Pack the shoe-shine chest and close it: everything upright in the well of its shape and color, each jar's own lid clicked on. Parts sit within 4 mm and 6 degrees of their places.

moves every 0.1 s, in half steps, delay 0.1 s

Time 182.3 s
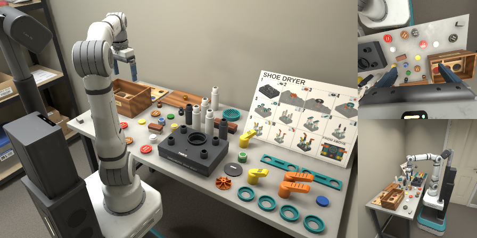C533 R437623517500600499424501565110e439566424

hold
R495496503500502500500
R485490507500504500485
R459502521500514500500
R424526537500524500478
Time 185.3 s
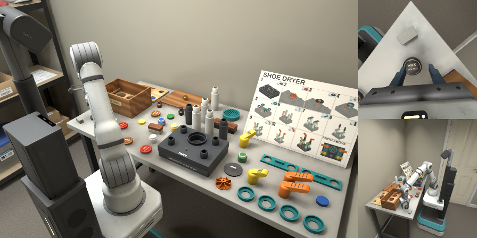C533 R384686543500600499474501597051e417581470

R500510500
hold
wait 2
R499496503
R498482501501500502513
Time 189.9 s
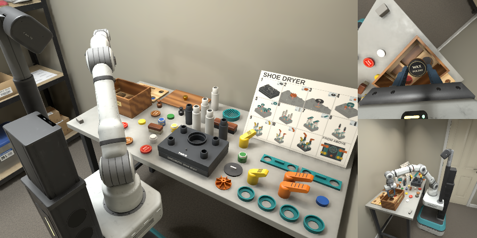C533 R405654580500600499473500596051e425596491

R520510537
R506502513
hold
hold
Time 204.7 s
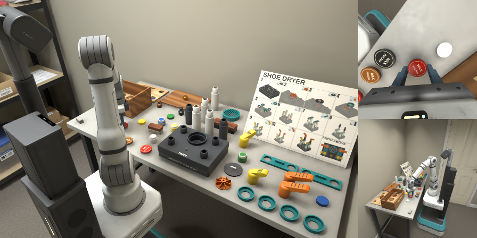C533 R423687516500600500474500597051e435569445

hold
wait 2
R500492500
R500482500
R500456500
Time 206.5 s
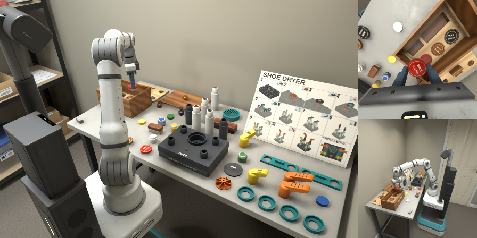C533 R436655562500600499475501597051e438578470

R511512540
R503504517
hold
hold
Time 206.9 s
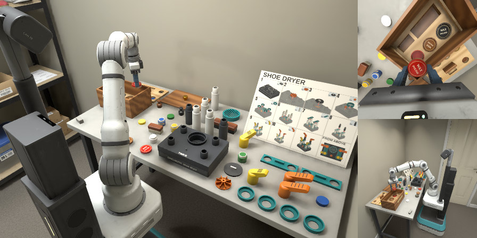C533 R438656567500600500474500597051e439582475

hold
hold
R500522500
R501544502
R501572502
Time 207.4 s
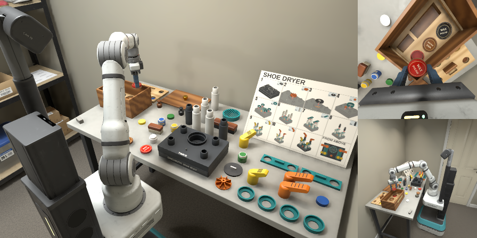C533 R438660567500600500474500597051e439582476

R501584502
R500582500
R500568500
R499548498
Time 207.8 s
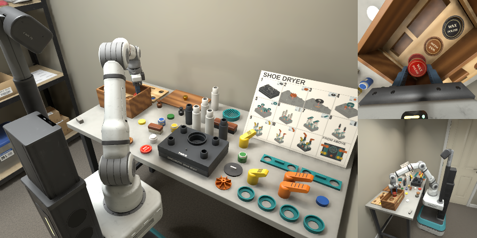C533 R438676568500600500474500597051e439585480

R500534500
R500526500
R500522500
R500514500
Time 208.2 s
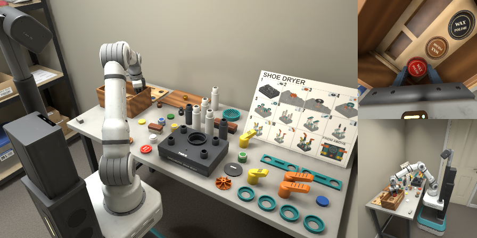C533 R438682568500600500474500597051e439586482

hold
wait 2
R500498500500500500510
R500498500500500500506
hold
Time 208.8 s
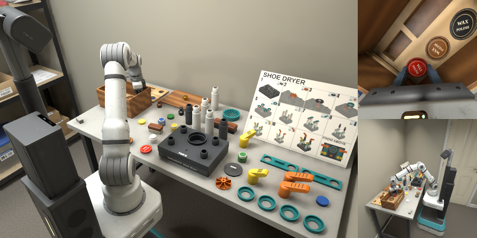C533 R438683568500600500474500597054e439586482

hold
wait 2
R499492498
R499480498
R500452500
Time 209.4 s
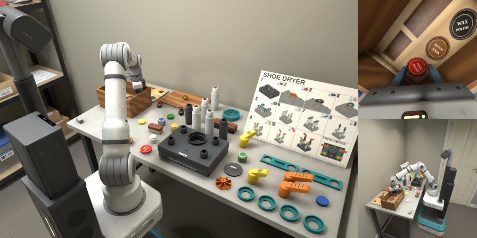C533 R438682567500600500474500597057e439586481

R500426500
R502402499
R501394497
R504406491500502500500
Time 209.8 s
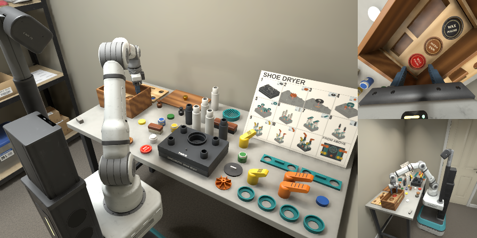C533 R438666567500600500474500597057e439582477

R508428479500506500497
R522462451500516500500
R535492423500526500500
R547518392500536500497
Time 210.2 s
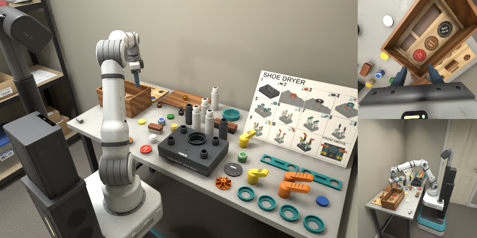C533 R441654561500600500482500598054e440577467

R553534376500540500494
R558544369500544500500
R558550369498544501500
R558552369497544499500
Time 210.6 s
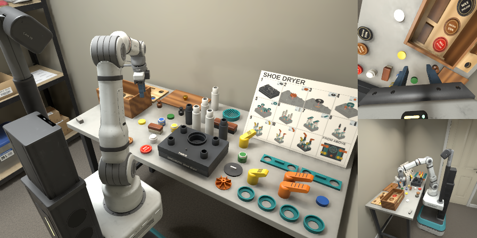C533 R452661537500600501510499600048e443569447

R557550371499542498500
R553542383499540498500
R545532400500534500500
R529520433498522501500
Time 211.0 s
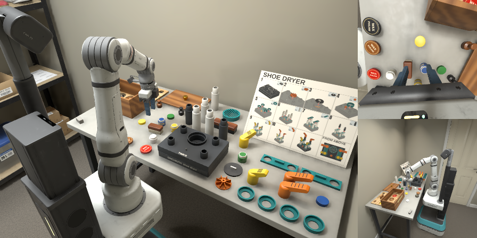C533 R462671512500600501538500593048e442566431

R515510463499512498500
R506504487
hold
R500498500498500501500
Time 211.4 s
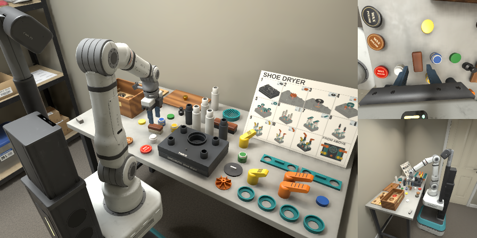C533 R465673505501600500545499589048e442566428

hold
R500500500
R501514502
R499538503
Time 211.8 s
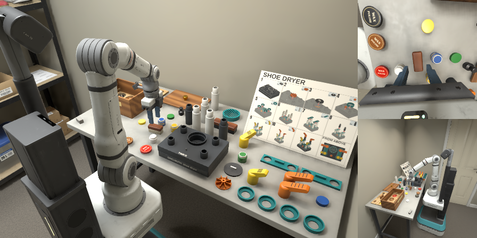C533 R465673505500600500545500589048e442566429

R498552504
R498548501
R500532500
R500518500
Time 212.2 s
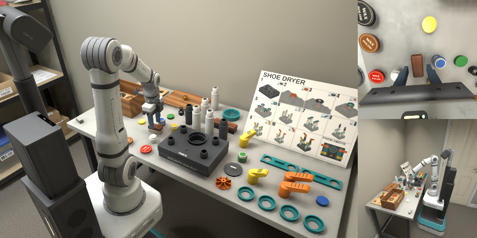C533 R465682505500600500545500589048e444566435

R500508500
hold
R500500500
R500500500500500500472
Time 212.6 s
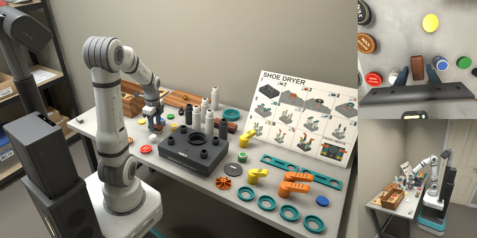C533 R465684505500600500545500589048e444567435

hold
hold
hold
hold
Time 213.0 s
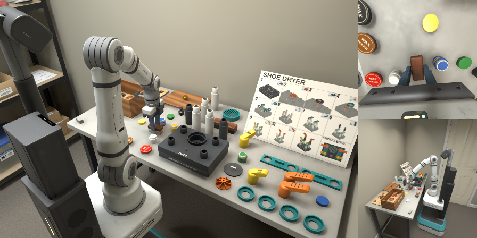C533 R465684505500600500545500589031e444567435

hold
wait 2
R500492500
R498482501
R497454502
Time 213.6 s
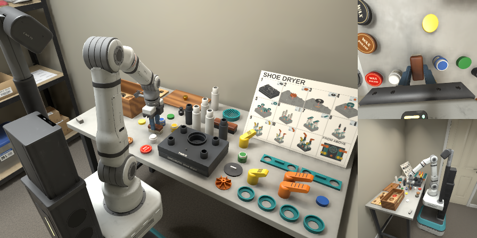C533 R465682505500600500545500589031e443566434

R493426507
R476400526500502500500
R457390549500504500500
R436394579500506500500
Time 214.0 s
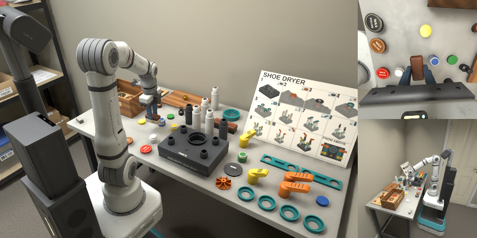C533 R461664510500600500546500589031e441566428

R421410597501508502500
R411444611501510502500
R409474612501510502500
R407496613500510500500
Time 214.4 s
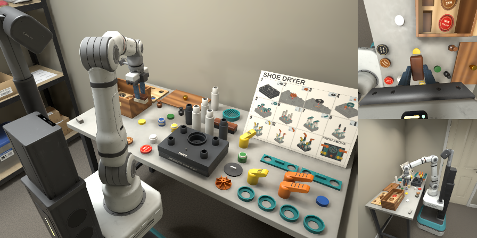C533 R444651531500600500552500586031e440567441

R410506609501510502500
R423512596501508502500
R439512577501506502500
R461508547
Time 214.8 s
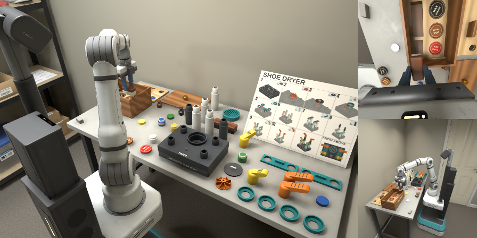C533 R429653550500600500556500583031e436573459

R481504523500502500500
hold
R499500503
R500502500
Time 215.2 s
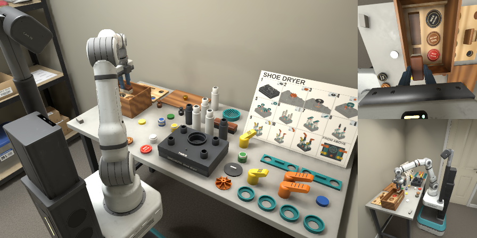C533 R426653553500600500557500582031e435574462

hold
hold
hold
R500524500
R501552502
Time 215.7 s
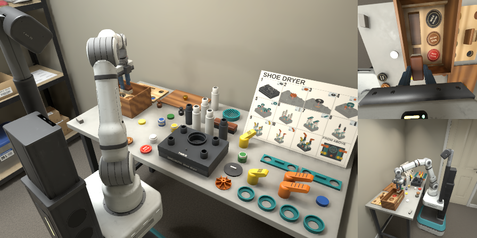C533 R426654553500600500557500582031e435574462

R501582502
R501592502
R500582500
R500564500
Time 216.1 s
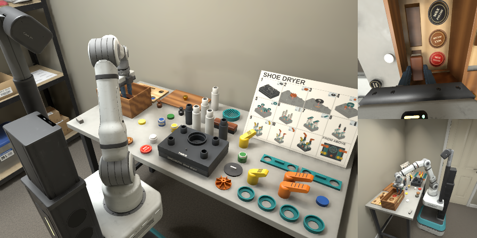C533 R427671553500600499557500582031e435577467

R499544498
R500534500
R500530500
R500530500
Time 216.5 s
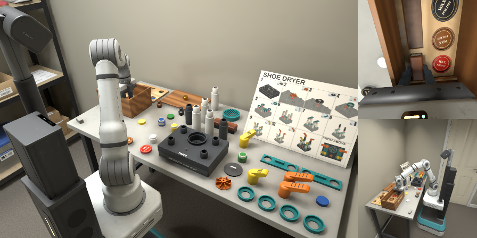C533 R427679553500600500557500582031e435578470

R500522500
hold
hold
R500502500501500502510
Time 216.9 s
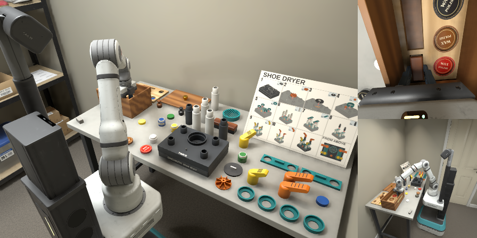C533 R427682553500600500557500582031e434579471

R500502500501500502506
hold
hold
hold
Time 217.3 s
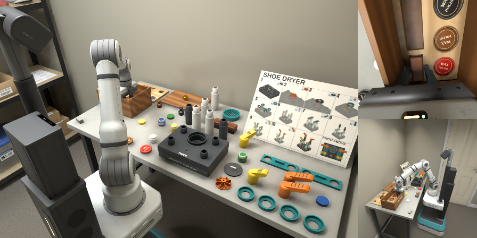C533 R427682553500600500557500582037e435579471

hold
R500492500
R500480500
R500450500
R500420500
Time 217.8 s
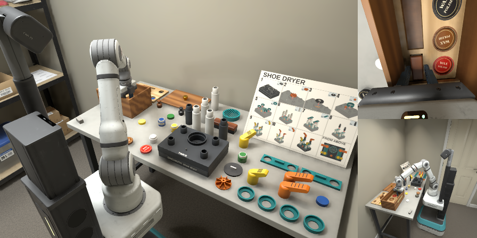C533 R427678553500600500557500582037e435578469

R501394497
R507384496
R528392488
R553410479499500498504
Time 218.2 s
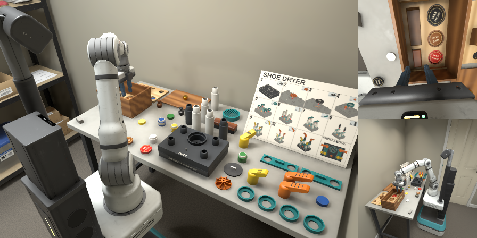C533 R428656552500600500557500582037e436574462

R589444465499502498500
R616472455500502500505
R635492448
R638498446500500500503
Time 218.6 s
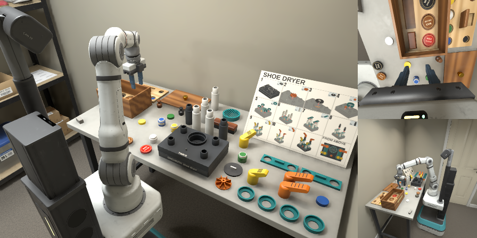C533 R450649544499600501558500582043e442571452

R638500446499500498500
R640500445499502498503
R640500445
R640502445499502498503
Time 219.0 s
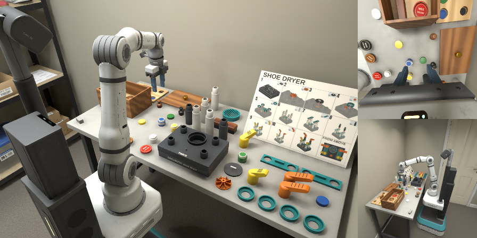C533 R477648533499600500558500581049e448569446

R640502445
R641502447
R643500446
R643500446
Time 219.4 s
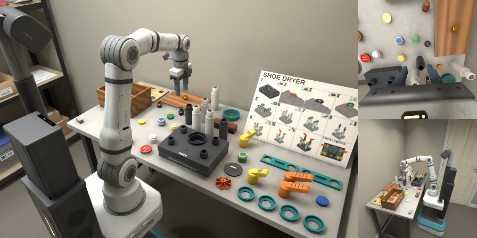C533 R505648522499600500559500581052e455570445

R641502447499502498500
R641504447499502498503
R636512447
R627524451
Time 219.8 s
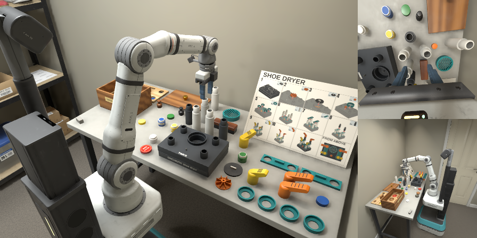C533 R532649511499600500560500580053e467573447

R599554463
R568582477
R533598489
R512594497
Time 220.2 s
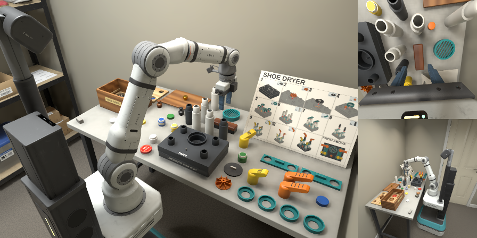C533 R547663505499600500560501580055e477578450

R502568499501502497500
R500540500
R500516500
hold
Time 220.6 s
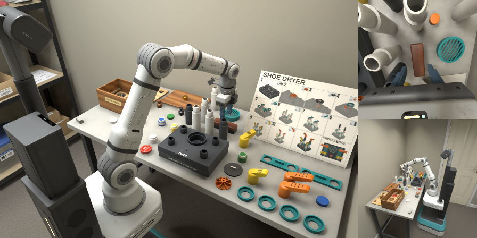C533 R547673505500600500560500580055e479579452

hold
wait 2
R499524505
R498546508
R500554507
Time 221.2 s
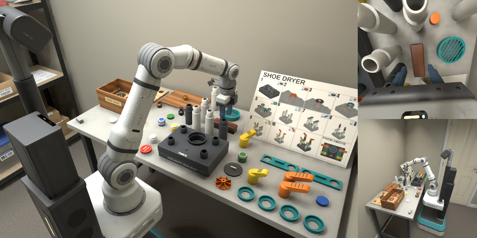C533 R547676506500600500560500580055e480580453

R501540502
R500524500
R500514500
hold
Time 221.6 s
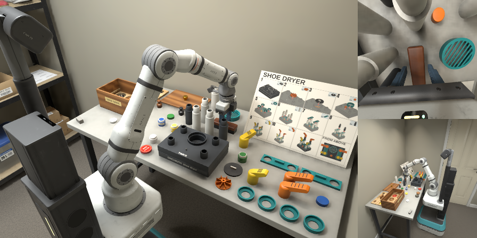C533 R547683507500600500560500580055e482582455

hold
R500500500
R500500500500500500472
hold
hold
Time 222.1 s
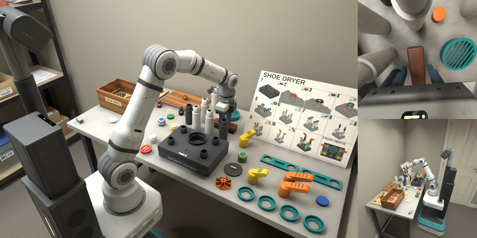C533 R547684507500600500560500580054e482582455

hold
hold
hold
hold
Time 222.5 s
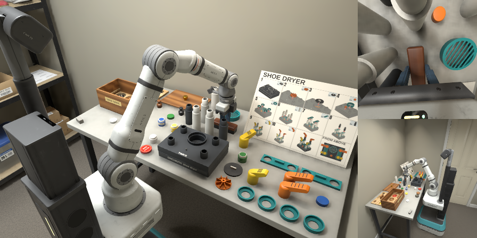C533 R547684506500600500560500580039e482582455

hold
R500492500
R500480500
R499452498
R499422498
R499390498
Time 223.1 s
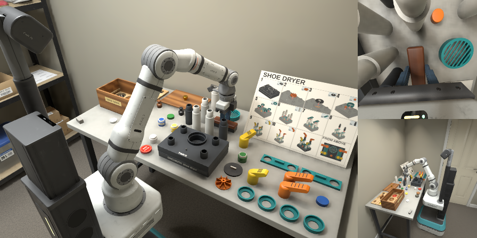C533 R547678506500600500560500580039e480580453

R496372500
R483368506
R464378515
R430408531498498501500
